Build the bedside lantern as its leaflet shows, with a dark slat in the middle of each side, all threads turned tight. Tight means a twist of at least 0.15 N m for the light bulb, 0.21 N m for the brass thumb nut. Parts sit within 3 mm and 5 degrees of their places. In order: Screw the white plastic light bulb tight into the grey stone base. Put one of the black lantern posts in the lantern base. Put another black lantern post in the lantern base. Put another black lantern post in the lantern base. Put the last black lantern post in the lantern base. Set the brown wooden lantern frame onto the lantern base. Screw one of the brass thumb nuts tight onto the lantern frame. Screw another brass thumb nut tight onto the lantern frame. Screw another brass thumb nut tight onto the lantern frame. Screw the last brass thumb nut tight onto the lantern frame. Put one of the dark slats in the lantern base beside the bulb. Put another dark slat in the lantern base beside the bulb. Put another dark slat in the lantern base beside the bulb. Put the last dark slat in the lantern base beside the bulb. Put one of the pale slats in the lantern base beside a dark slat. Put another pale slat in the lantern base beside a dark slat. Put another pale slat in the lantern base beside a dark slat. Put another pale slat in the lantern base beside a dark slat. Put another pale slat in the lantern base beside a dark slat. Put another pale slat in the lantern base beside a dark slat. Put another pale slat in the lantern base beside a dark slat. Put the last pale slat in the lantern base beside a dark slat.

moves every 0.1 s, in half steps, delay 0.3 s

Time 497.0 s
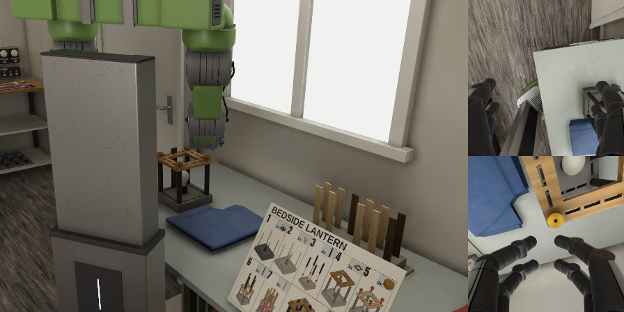C520 R486638679522597511464498593023t518481646i518519646m482519646r482481646e477604601 L362617691501600500585500553126t518574647i518426647m482426647r482574647e378582620

R606504427499532498500
R606504427499534498500
R606506427499534498500
R606506430497534500500
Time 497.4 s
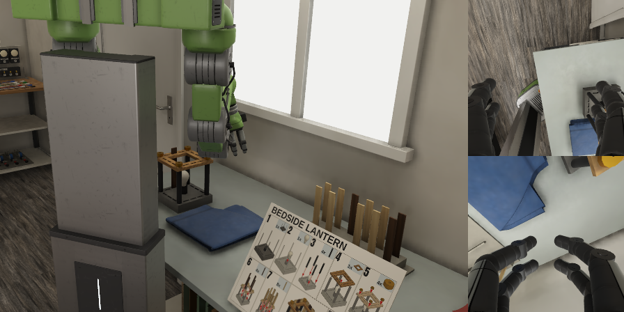C520 R512639663525597504489498599023t518481646i518519646m482519646r482481646e487608589 L362617691501600500585500553126t518574647i518426647m482426647r482574647e378582620

R607504432497534500500
R609504433499534498500
R609504433499536498500
R608504436499536498500e540494495
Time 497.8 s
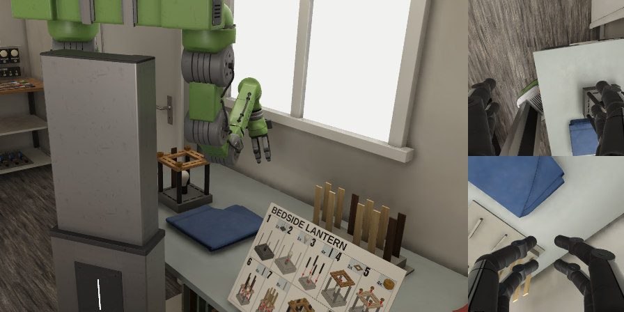C520 R532639649525597498511499599023t518481646i518519646m482519646r482481646e492610584 L362617690501600500585500553126t518574647i518426647m482426647r482574647e378582620

R608504436499534498500e543492498
R610502435499532498500e547490499
R608502436499532498500
R608502436499530498500
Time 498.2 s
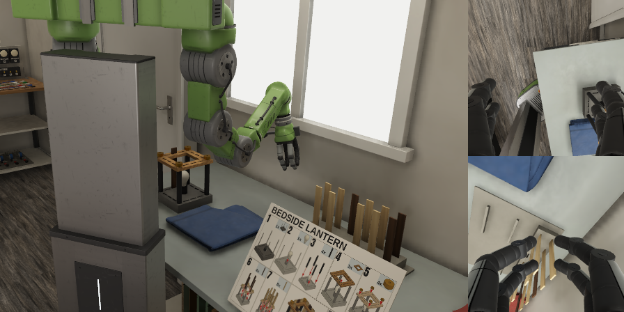C520 R558641634523597491539500592023t518481646i518519646m482519646r482481646e503609581 L362617691501600500585500553126t518574647i518426647m482426647r482574647e378582620

R607502434499528498500
R607502434500528497500
R606502436500528497500
R600502441499526498500
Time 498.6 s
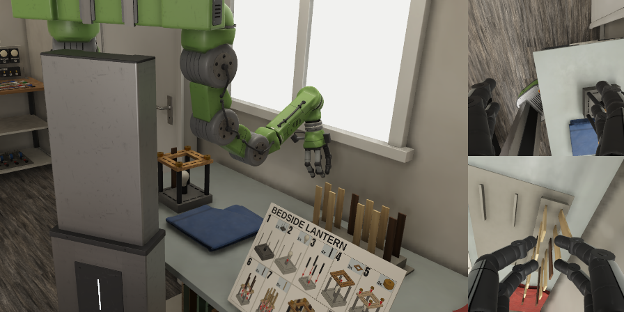C520 R579642621520597485557501582023t518481646i518519646m482519646r482481646e512607581 L362617690501600500585500553126t518574647i518426647m482426647r482574647e378582620

R586502447499522498500
R558512463500516497500
R530520482500508497500
R510514494
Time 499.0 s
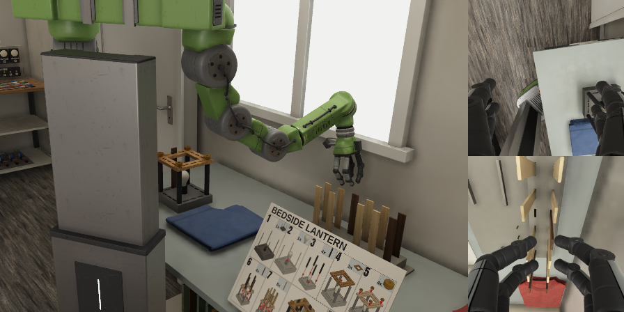C520 R601642608517597481573501569023t518481646i518519646m482519646r482481646e526603580 L363617690501600500585500553126t518574647i518426647m482426647r482574647e378582620

hold
R496498501502500499500
hold
R497502497
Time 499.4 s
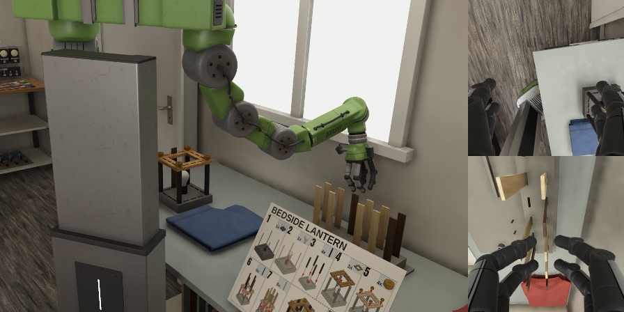C520 R608646604516597480576501564023t518481646i518519646m482519646r482481646e532600579 L363617690500600500585500553126t518574647i518426647m482426647r482574647e378582620

R497514497502500499500
R496526498
R496530498500500497500
R497526497502500496500
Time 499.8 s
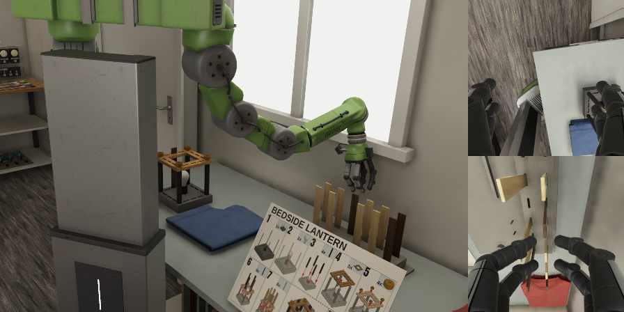C520 R608647604517597481577500564023t518481646i518519646m482519646r482481646e531601579 L363617690500600500585500553126t518574647i518426647m482426647r482574647e378582620

R497514500
hold
R499498498
hold
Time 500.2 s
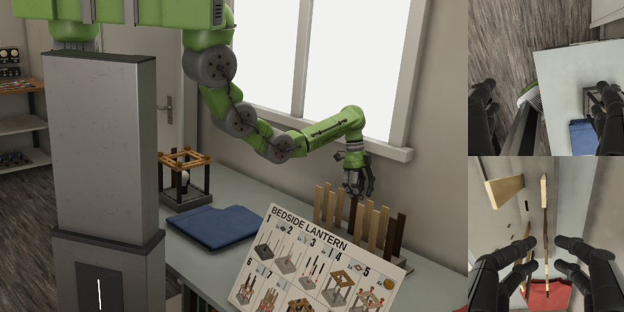C520 R607653604518597481577498564023t518481646i518519646m482519646r482481646e529604578 L363617690500600500585500553126t518574647i518426647m482426647r482574647e378582620

hold
hold
R496498498
R494498500
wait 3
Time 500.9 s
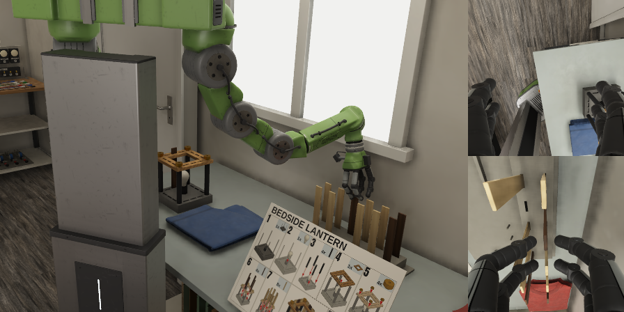C520 R607653604518597481577498564023t518481646i518519646m482519646r482481646e529604578 L363617690500600500585500553126t518574647i518426647m482426647r482574647e378582620

Rt500505500i500495500m500496500r500504500
hold
Rm500496500r500504500
Rt500505500i500495500m500496500r500504500
Ri500495500m500496500r500504500
Rt500504500i500495500m500496500r500504500
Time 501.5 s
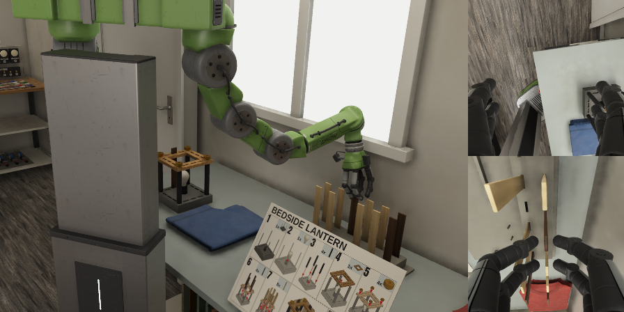C520 R607653604518597481577498564016t518484646i518516647m482516646r482484646e529604578 L363617690500600500585500553126t518574647i518426647m482426647r482574647e378582620

Rt500505500i500495500m500496500r500504500
Ri500495500m500496500r500504500
Rt501500500i500499500m500496500r500504500
Rm500496500r500505500
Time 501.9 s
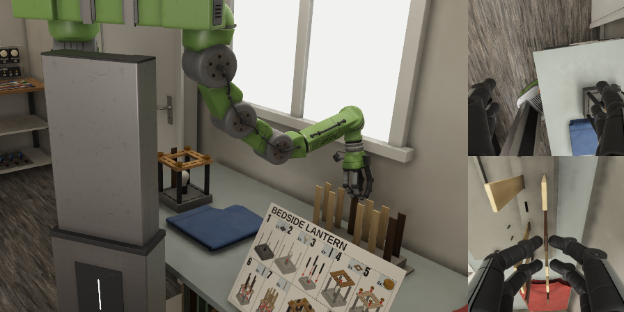C520 R607653604518597481577498564006t518489646i518511647m482512646r482488646e529604578 L363617690500600500585500553126t518574647i518426647m482426647r482574647e378582620

Rt500499499i500500499m500495500r500505500
Rt499511495i500485493m500488494r500512494
Rt499521490i500472484m500475485r500524485
Rt500527485i500463475m500466475r500534475
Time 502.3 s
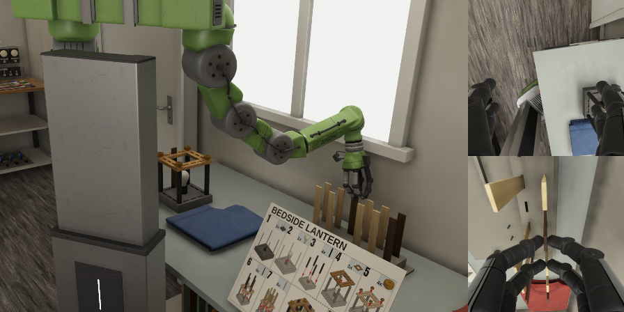C520 R607653604518597481577498564004t519490647i518509647m482508646r482492647e529604578 L363617690500600500585500553126t518574647i518426647m482426647r482574647e378582620

hold
R497496497m500468477r500532477
R497480497
R499456498
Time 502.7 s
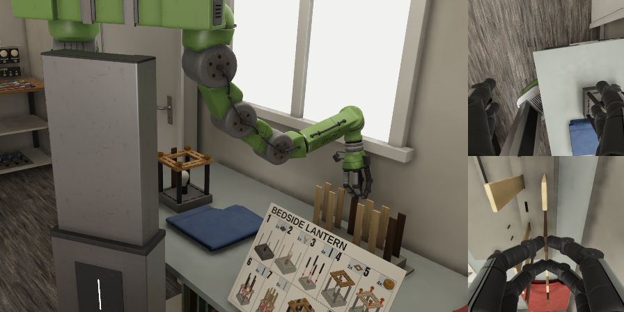C520 R607653604518597481577498564000t518493646i518508646m482505645r482495645e529604578 L363617690500600500585500553126t518574647i518426647m482426647r482574647e378582620

R499426498
R499398498
R499378498
R499370498
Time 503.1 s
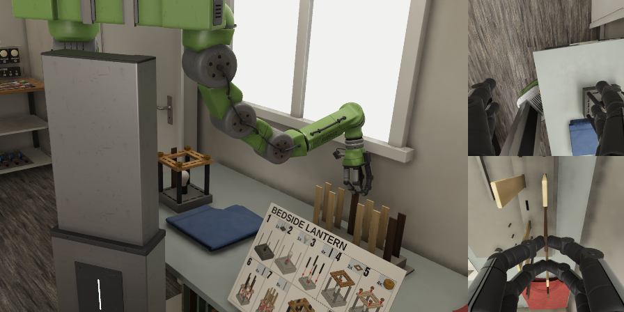C520 R607648604519597481577498564000t518493646i518508646m482505645r482495645e529603578 L363617690500600500585500553126t518574647i518426647m482426647r482574647e378582620

R497366500
R494364502498498501500
R472386519498482501500
R434426546498460501500
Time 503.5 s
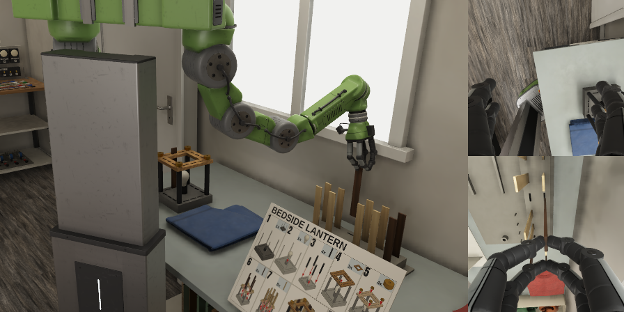C520 R607621604519596482577497564000t518493646i518508646m482505645r482495645e534589581 L363617690500600500585500553126t518574647i518426647m482426647r482574647e378582620

R406462565498444501500
R393484575500436500500
R390496578501432502500
R392500577500430503500
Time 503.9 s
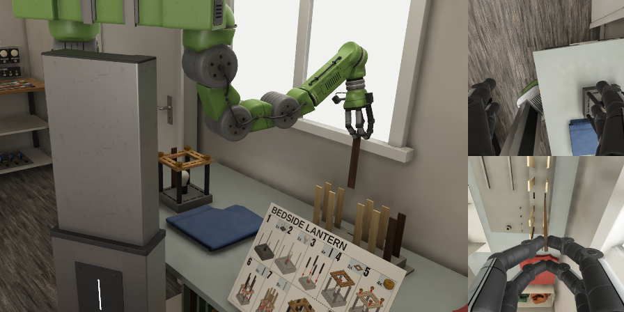C520 R601601609521596484566498575000t518493646i518508646m482505645r482495645e530577582 L363617690500600500585500553126t518574647i518426647m482426647r482574647e378582620

R393502575498428501500
R392502574498426501500
R391502572500426503500
R390500571500424503500
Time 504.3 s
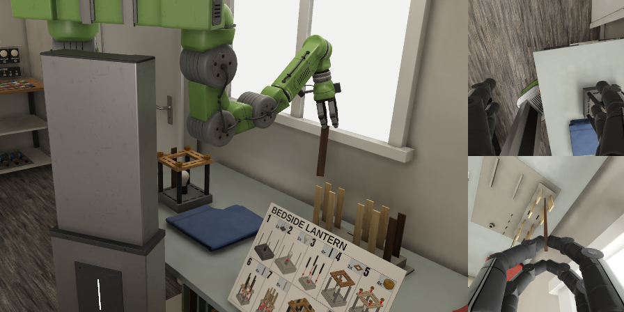C520 R575599629527596497516498599000t518493646i518508646m482505645r482495645e511579583 L362617691500600500585500553126t518574647i518426647m482426647r482574647e378582620

R388500569501422502500
R387500568501422502500e464502507
R387502568500422503500e469500513
R388500567501424502500e474500519
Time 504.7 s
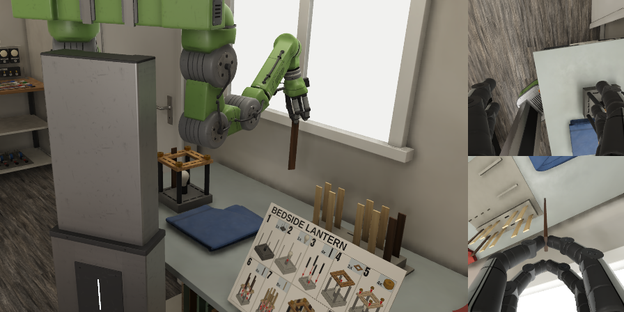C520 R554599643524597509467499595000t518493646i518508646m482505645r482495645e503581583 L362617690500600500585500553126t518574647i518426647m482426647r482574647e378582620

R388500567501424502500e475498524
R387500565500424500500e478494530
R387500565501426502500e476490534 Le500502503
R387500565501430502500
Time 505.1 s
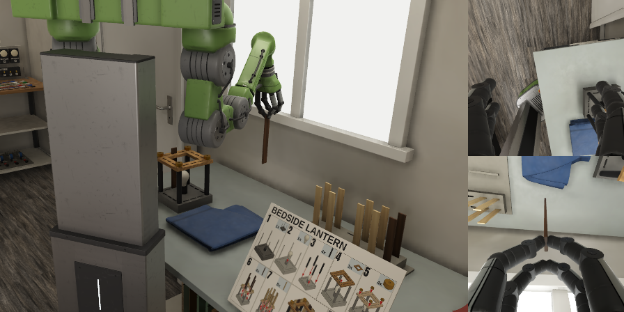C520 R530599659515597521421499561000t518493646i518508646m482505645r482495645e496581586 L362617690501600500585500553126t518574647i518426647m482426647r482574647e378582620

R389500564501432502500
R387500562501434502500
R386498564501438502500
R386498564501440502500
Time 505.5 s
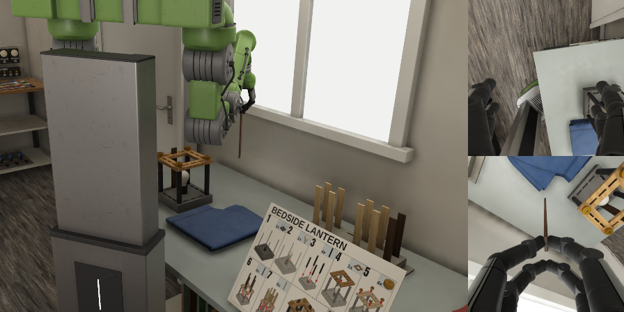C520 R505600674502597525401500511000t518493646i518508646m482505645r482495645e490578593 L362617691500600500585500553126t518574647i518426647m482426647r482574647e378582620

R390498562504442502500
R398500559504444502500
R421508544501456502500
R454522523501476502500
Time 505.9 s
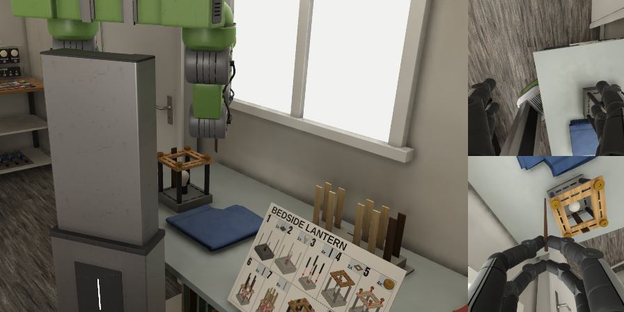C520 R480600688491597522407499464000t518493646i518508646m482505645r482495645e484574605 L362617691500600500585500553126t518574647i518426647m482426647r482574647e378582620

R481526508504490502500
hold
R503502497501500502500i499464476
R503498497i499464476
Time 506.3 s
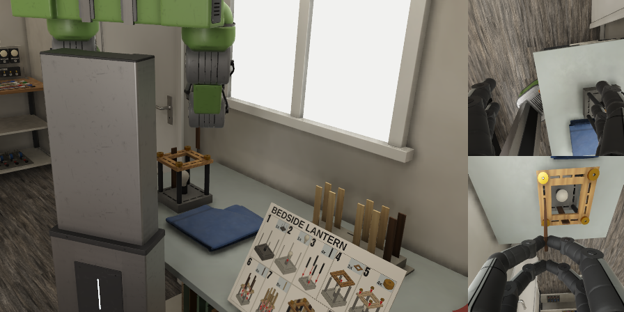C520 R462602698484597518423499437000t518493646i518508646m482505645r482495645e478570614 L362617691501600500585500553126t518574647i518426647m482426647r482574647e378582620

Ri499464476
Ri499464476
Ri499464476
R505500496i499464476
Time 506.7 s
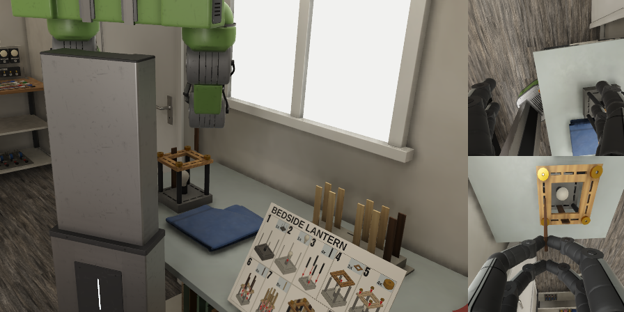C520 R462604698483597519423499436000t518493646i518508646m482505645r482495645e477571614 L362617690501600500585500553126t518574647i518426647m482426647r482574647e378582620

Ri499464476
R505498496i499464476
Ri498464476
Ri498464476
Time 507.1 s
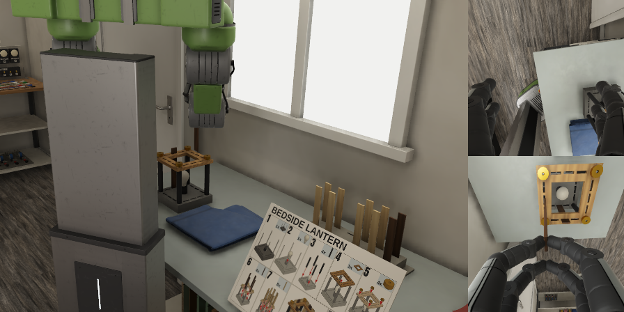C520 R462604698483597519423499436000t518493646i518508646m482505645r482495645e478572614 L362617691501600500585500553126t518574647i518426647m482426647r482574647e378582620

Ri498464476
R502502496i498464476
R503506495500498500500i498464476
R503508495i498464476
R503508497i498464476
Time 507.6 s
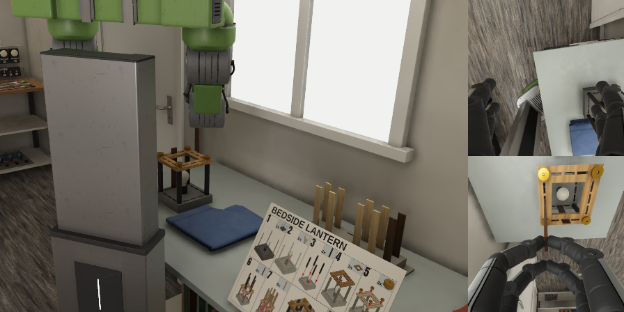C520 R462604698483597519423499436000t518493646i518508646m482505645r482495645e478572614 L362617691501600500585500553126t518574647i518426647m482426647r482574647e378582620

R503510497i498464476
R502510496i498464476
R502508496i498464476
R502508496i498464476
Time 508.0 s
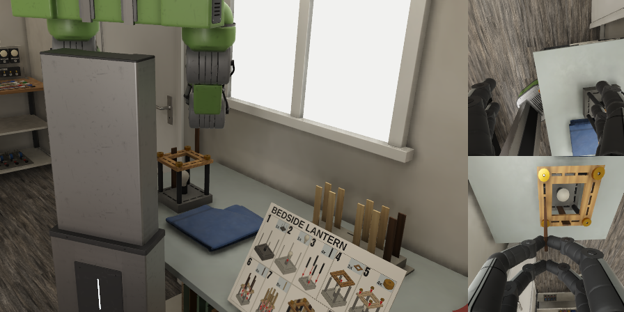C520 R462606698483597519424499435000t518493646i518508646m482505645r482495645e478573614 L362617691501600500585500553126t518574647i518426647m482426647r482574647e378582620

R502508496i498464476
R502508496i498464476
Ri498464476
Ri498464476
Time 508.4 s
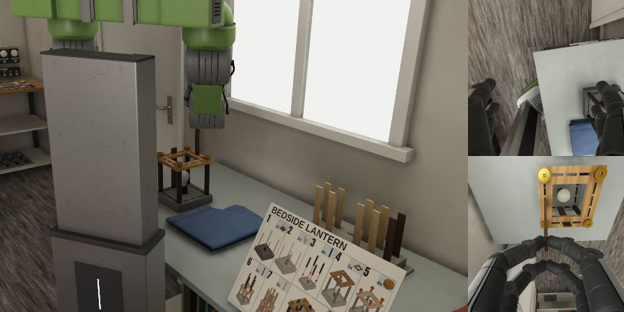C520 R462609698483597519424499435000t518493646i518508646m482505645r482495645e478574613 L362617691501600500585500553126t518574647i518426647m482426647r482574647e378582620

Ri498464476
R500500497i498464476
R500504497i498464476
R502522496i498464476
R503546495i498464476
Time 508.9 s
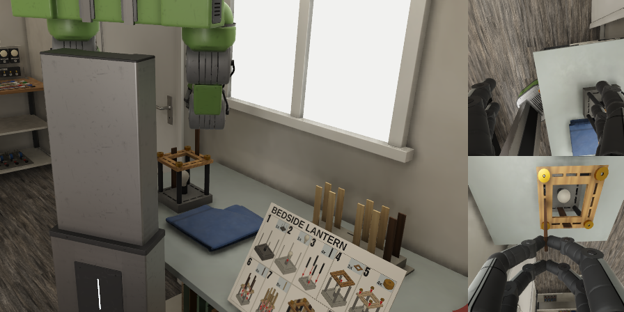C520 R462610698483597519424499435000t518493646i518508646m482505645r482495645e478575613 L362617691501600500585500553126t518574647i518426647m482426647r482574647e378582620

R502568496i498464476
R502582496i498464476
R502584496i498464476
R502580496i498464476
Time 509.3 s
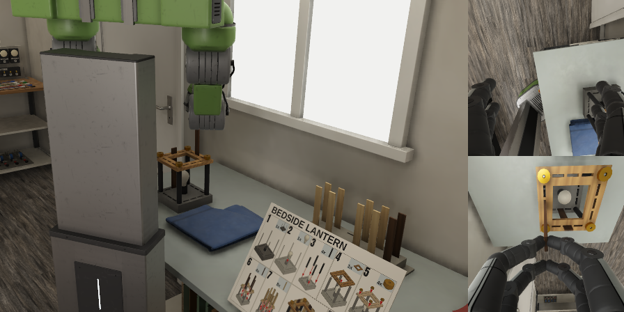C520 R462615698483597519424499435000t518493646i518508646m482505645r482495645e478578612 L362617691501600500585500553126t518574647i518426647m482426647r482574647e378582620

R502566496i498464476
R502550496503500500500i498464476
R502544496i498464476
R502540496i498464476
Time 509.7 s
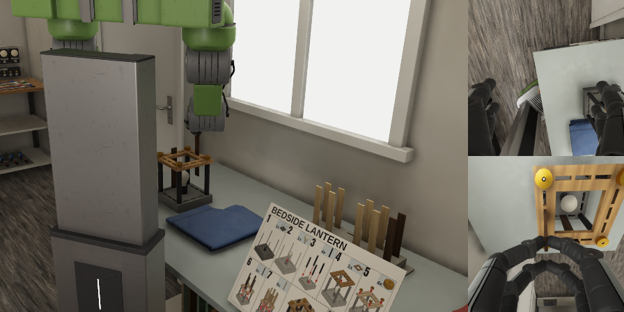C520 R462635698483597518424499435000t518493646i518508646m482505645r482495645e478588610 L362617691501600500585500553126t518574647i518426647m482426647r482574647e378582620

R500530497i498464476
R500520497i498464476
R502514496i498464476
R503510497i498464476
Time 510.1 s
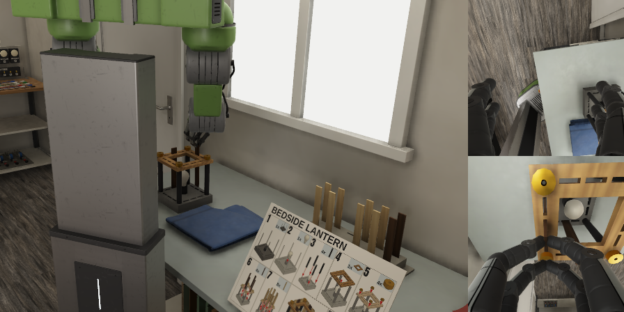C520 R462645698483597519424499435000t518493646i518508646m482505645r482495645e478592609 L362617691501600500585500553126t518574647i518426647m482426647r482574647e378582620

R503506497i497464476
Ri497464476
Ri497464476
R500498497i497464476
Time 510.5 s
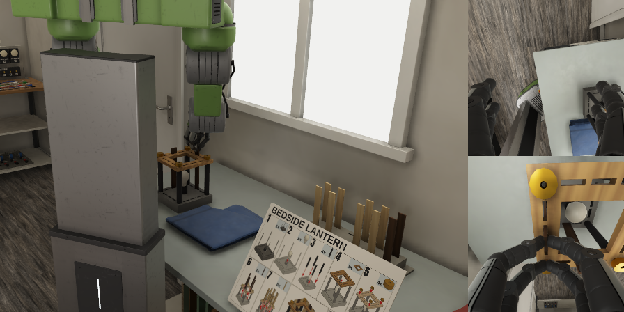C520 R462648698483597519424499435000t518493646i518508646m482505645r482495645e478593608 L362617691501600500585500553126t518574647i518426647m482426647r482574647e378582620

Rt500519490i498471483m500475484r500525484
Rt500507497i499489496m500491496r500509496
Rt500499500i500501500m500501500r500499500
Rt500499500i500501500m500501500r500499500
Rt500499500i500501500m500501500r500499500
Rt500498499i500502499m500501499r500499499
Rt500496499i500504499m500503499r500497499
Rm500503500r500497500
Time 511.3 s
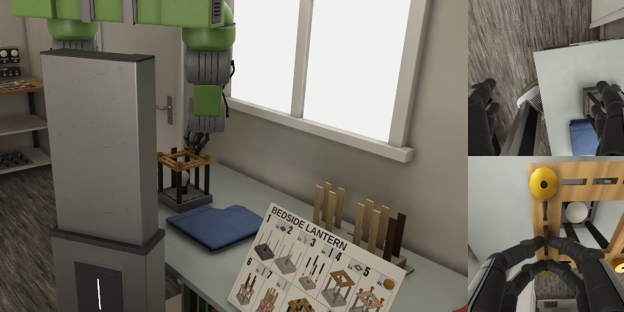C520 R462648698483597519424499435003t518491646i518510647m482507646r482493646e478593608 L362617691501600500585500553126t518574647i518426647m482426647r482574647e378582620

Rm500504501r500496501
Rt500499501i500501501m500504501r500496501
Rt500499501i500501501m500504501r500496501
hold
